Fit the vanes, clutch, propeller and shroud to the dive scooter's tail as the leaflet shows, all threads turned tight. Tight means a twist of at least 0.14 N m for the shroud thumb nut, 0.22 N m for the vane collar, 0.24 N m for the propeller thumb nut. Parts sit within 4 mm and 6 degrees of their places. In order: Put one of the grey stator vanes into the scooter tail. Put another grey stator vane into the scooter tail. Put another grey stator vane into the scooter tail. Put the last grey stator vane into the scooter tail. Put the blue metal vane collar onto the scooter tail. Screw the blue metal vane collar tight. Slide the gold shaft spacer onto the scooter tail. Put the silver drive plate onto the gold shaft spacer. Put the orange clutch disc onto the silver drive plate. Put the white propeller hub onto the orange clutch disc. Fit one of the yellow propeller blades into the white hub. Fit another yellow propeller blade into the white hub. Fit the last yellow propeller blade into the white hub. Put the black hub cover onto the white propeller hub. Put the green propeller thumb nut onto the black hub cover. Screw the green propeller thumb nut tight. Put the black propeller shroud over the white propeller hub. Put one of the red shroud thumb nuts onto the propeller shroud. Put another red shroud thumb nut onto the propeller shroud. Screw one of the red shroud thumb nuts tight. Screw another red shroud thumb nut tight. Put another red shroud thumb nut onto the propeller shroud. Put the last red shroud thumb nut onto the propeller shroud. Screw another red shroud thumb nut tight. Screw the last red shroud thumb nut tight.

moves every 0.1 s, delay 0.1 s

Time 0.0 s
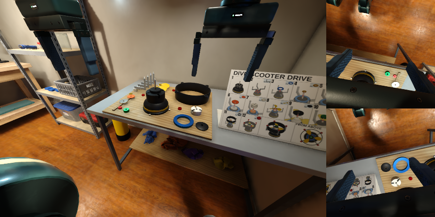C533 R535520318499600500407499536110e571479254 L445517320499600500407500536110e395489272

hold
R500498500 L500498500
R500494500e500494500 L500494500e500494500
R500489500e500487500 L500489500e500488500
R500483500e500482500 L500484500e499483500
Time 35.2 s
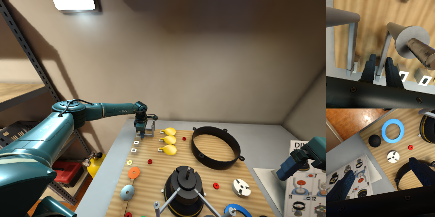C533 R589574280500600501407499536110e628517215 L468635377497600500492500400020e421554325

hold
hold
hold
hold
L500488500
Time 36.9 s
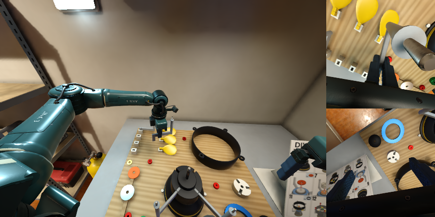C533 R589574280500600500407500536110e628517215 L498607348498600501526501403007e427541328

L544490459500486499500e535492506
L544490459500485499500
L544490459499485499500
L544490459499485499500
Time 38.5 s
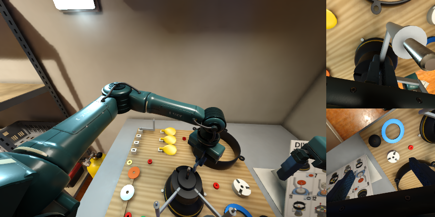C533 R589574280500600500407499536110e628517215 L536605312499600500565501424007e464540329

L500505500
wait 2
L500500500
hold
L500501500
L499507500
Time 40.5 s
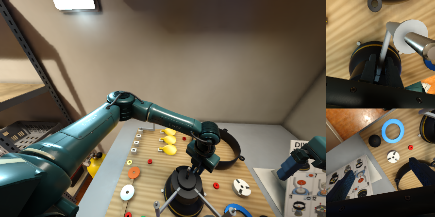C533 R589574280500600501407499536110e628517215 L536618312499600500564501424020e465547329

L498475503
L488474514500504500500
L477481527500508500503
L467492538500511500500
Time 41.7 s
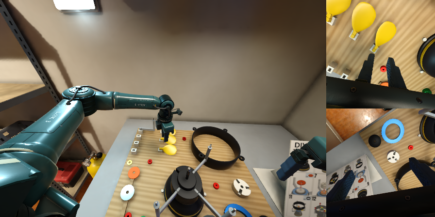C533 R589574280500600501407499536110e628517215 L500613354499600500529500404026e432544329

L460508546500513500500
L460508546500514500500
L461508545501514501500
L462511544501513501500
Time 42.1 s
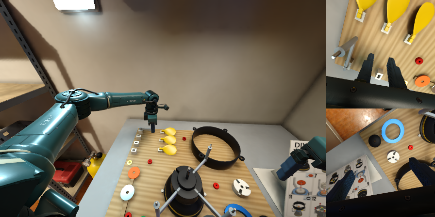C533 R589574280500600501407499536110e628517215 L483617374498600500509500400027e427546328

L466515539500512500503
L479519525500508500500
L493520510
L500513502
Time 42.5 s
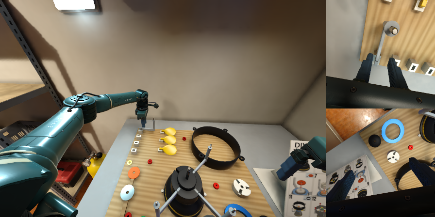C533 R590574280500600501407499536110e628517215 L469623390498600499492499400030e431551329

hold
hold
L501500500
hold
hold
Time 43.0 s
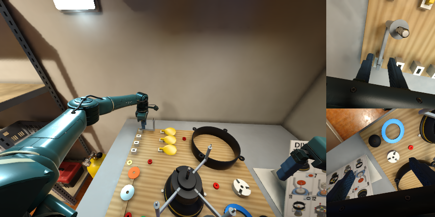C533 R589574280500600501407499536110e628517215 L469627391498600500492500400030e432553329

hold
L501500500
hold
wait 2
L500508500500500500490
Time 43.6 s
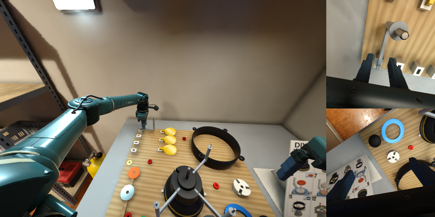C533 R589574280500600500407499536110e628517215 L469627391498600500492500400030e432553329

L500516500
L500520499
L500518500
L500511500
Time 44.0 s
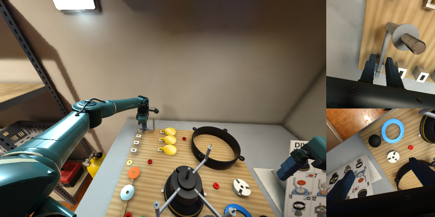C533 R589574280500600500407499536110e628517215 L469633391498600500492500400020e434556329

hold
L500500500
L500500500501500500480
hold
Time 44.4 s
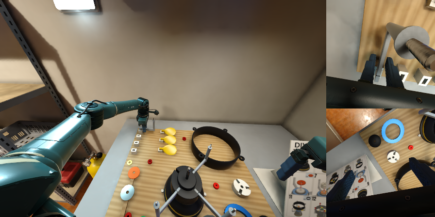C533 R589574280500600501407499536110e628517215 L469635391498600500492500400020e435557329

hold
hold
hold
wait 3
L500488500
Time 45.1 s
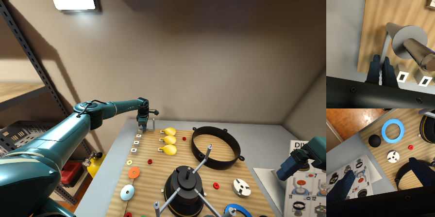C533 R589574280500600501407499536110e628517215 L469635391498600501492501400007e434557328

L500475500
L500465499500499500500
L502461495500496500500e489476501
L509463485500486500500
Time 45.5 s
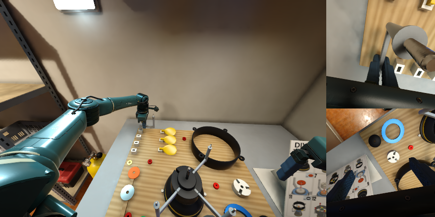C533 R589574280500600501407499536110e628517215 L469626391498600501492501400007e431552329

L515468473500476500500
L519479465500469500500
L521489461500466499500
L522493459500464499500
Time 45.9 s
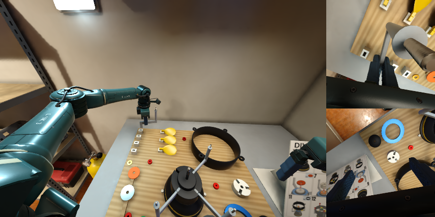C533 R589575280500600500407499536110e628517215 L475612380497600501525502403007e424544327

L523493459500463499500
L523493459500463499500
L523494459500463499500
L523494459499463499500
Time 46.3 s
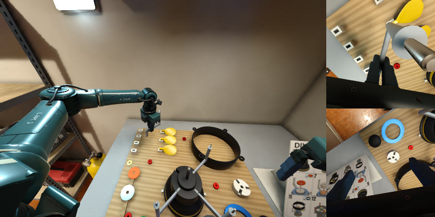C533 R589575280500600500407499536110e628517215 L484609362498600501572502431007e420542326

L523494460499464500500e506492502
L523494459500464500500
L523493459500463500500
L522493460500463499500
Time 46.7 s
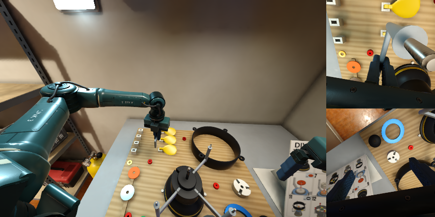C533 R589574280500600500407499536110e628517215 L494607344499600501598501479007e423539327

L522493460500463499500
L523493459500463500500
L522494461499464500500
L519495467499470499500
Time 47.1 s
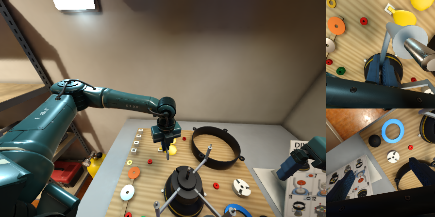C533 R590574280500600500407500536110e628517215 L504603325499600501594501534007e430537329

L514496474500477499500
L508498486500487500500
L502499496500495500500
L500500500
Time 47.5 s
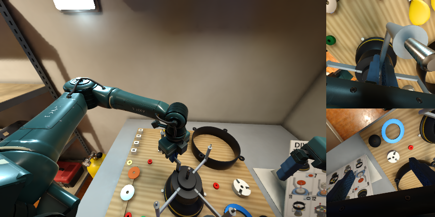C533 R589574280500600501407499536110e628517215 L510602314500600501577500564007e438537330

hold
L500501500
L499506501
L499512501
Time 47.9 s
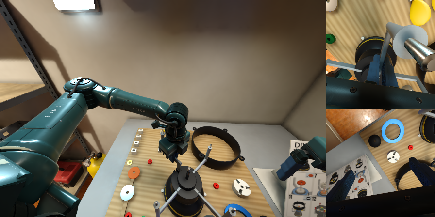C533 R589574280500600501407499536110e628517215 L510602314500600501576500565007e438537330

L499511501
L500506500e502500500
L500505500e502499500
L500505500
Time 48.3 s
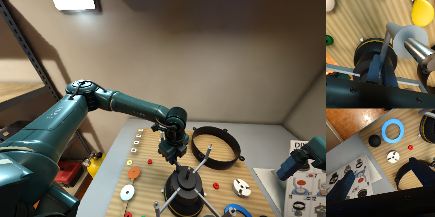C533 R589574280500600500407499536110e628517215 L510606314500600501576500565007e438538330

hold
L500501501500500500500
hold
hold
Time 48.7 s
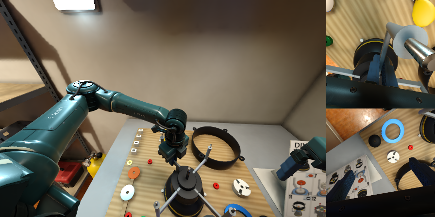C533 R589574280500600501407499536110e628517215 L510608314500600500576500565007e438539330

L501507500
L502514499
L501519499
L500520500
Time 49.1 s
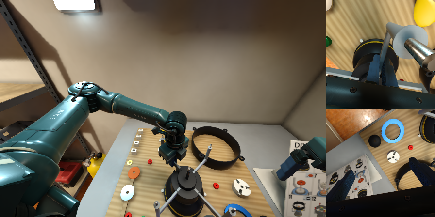C533 R590574280500600501407499536110e628517215 L510611314499600500576500565007e439541330

L500518500
L500514500
L500508500
L500502500500500500513
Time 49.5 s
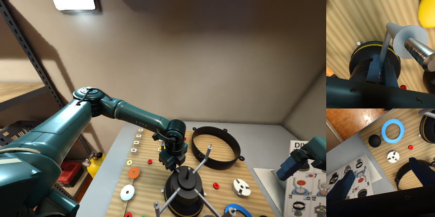C533 R589574280500600501407499536110e628517215 L510618314500600500576500565007e439545330

hold
hold
hold
hold
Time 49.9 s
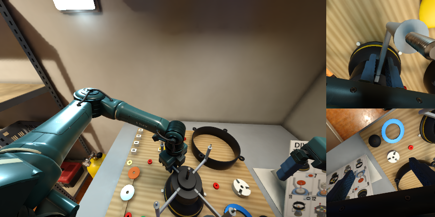C533 R589574280500600501407499536110e628517215 L510619314500600500576500565020e439545330

hold
R488512499500507500500 L501488500
R476525498500514500500 L500474501
R470536497500517500500 L497464503
R470543496501517500500e499508527 L494460506500500500506e489477496
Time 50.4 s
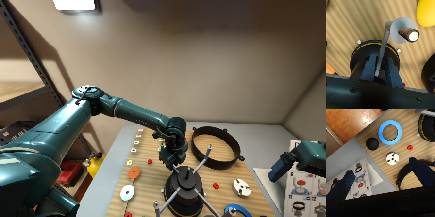C533 R584580279500600500411500545110e628516219 L510613314500600501576500565020e439542330

R474548497501514500500 L488458512e483475495
R480552498501511500500e498518532 L482458519499500500508
R486554499500508500500e500527529 L474462526499500500500
R492555500500504500500e502536523 L469467532500500501508
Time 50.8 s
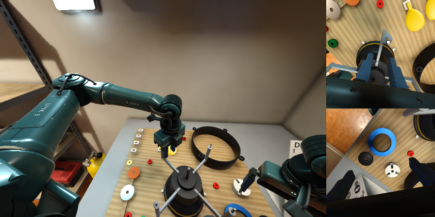C533 R573601278501600501423500564110e627521232 L505595320500600500576500565033e431532328

R497556500501502500500e501540517 L466469535
R500555500e501541511 L466471535500500500505
R501547500e500532508 L470476530
R500536500 L477481523
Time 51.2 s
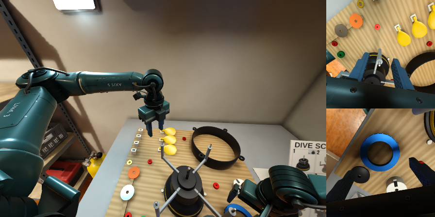C533 R571625278501600501426500567110e627538241 L491581334500600500576500565046e416529323

R500520500 L488490512
L497497504
hold
hold
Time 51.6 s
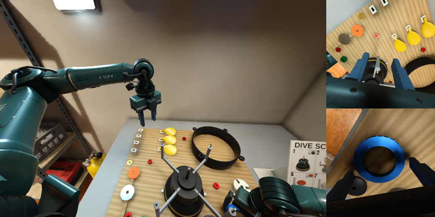C533 R571635278501600501426500567110e626544243 L485576341500600500576500565046e412528321

R500506499e501509497
R500512498499499501500e501515496
R500515498e499515499
R500513499500500500500e499509501
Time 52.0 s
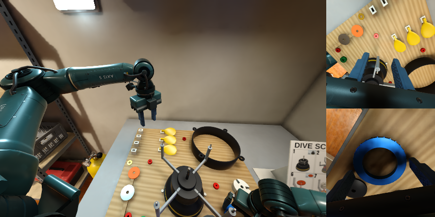C533 R571638278501600500426500567110e626547242 L485576341500600500576500565046e413528321

R500508500
hold
hold
hold
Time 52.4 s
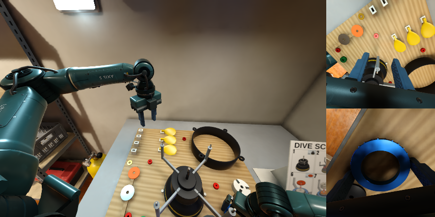C533 R571642278500600500426500567110e626550243 L485576341500600500576500565046e413528321

R500500500500500500492
hold
hold
hold
R500500500500500500493
R500500500500500500504
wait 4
R500481500
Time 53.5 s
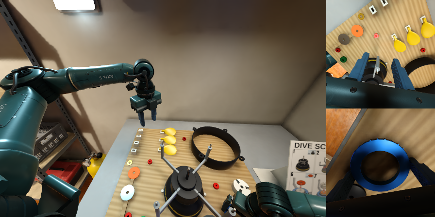C533 R571642278500600501426500567107e626550243 L485576341500600500576500565046e413528321

R500461500
R499446500 L499500499
R498440501499499500500
R494439507499494500500e499468497
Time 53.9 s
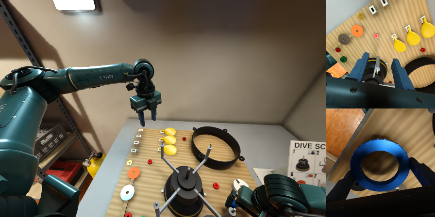C533 R571627278500600501426500567107e628543239 L485576341500600500576500565046e412528321

R488442514500488500500e493468508
R477452525500479500500
R468463535500470500500
R461471538500464500500
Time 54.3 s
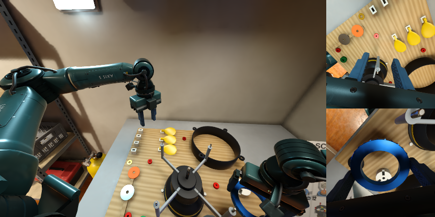C533 R565602284500600501414500552107e625529242 L484575341500600500576500565046e412528321

R456475534500462500500
R450477525500461500500e463488543 L500500500
R447479517500462500500e462488538
R444480510500462501500e459490534
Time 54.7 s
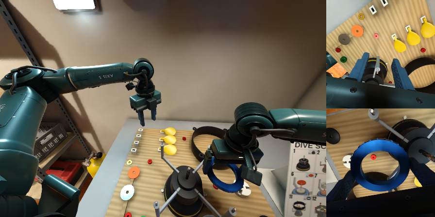C533 R546590298500600500400500497107e611523262 L484575341500600500576500565046e412528321

R446485505500464501500
R462505502501475500500
R481527501501488500500
R493537501500495501500
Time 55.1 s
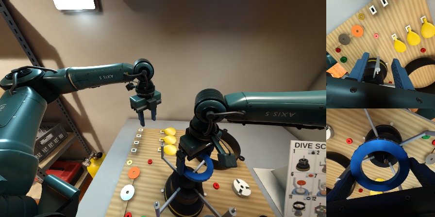C533 R525586301501600500414501449107e594522276 L485576341500600500576500565046e413528321

R499537501
R501532500
R501523499
R500512499
